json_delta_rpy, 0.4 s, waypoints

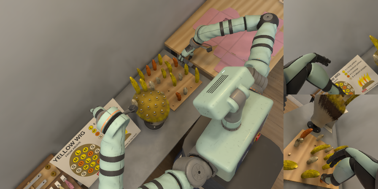R 443 -308 147, 0 0 -100, 52 85 0, 28, tips 13 19 104, 20 59 105, 5 59 105. L 419 274 540, 0 0 -100, -100 0 0, 81, tips 13 10 103, 18 -89 104, 3 -90 105. Base. Camera 93 340 1302, 34 -26 -91, -78 -61 -12

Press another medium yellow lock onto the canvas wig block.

{"right": {"position": {"x": -1.7, "y": -1.5, "z": -22.0}, "rotation": {"roll": 0.0, "pitch": 0.1, "yaw": -0.8}, "thumb": {"thumb_x": 0.1, "thumb_y": -0.3, "thumb_z": 0.0}, "index": {"index_x": 0.0, "index_y": 0.1, "index_z": 0.0}, "middle": {"middle_x": 0.0, "middle_y": 0.6, "middle_z": -0.7}}, "left": {"position": {"x": 0.1, "y": -0.1, "z": -0.1}, "rotation": {"roll": 0.0, "pitch": -0.1, "yaw": 0.0}}}
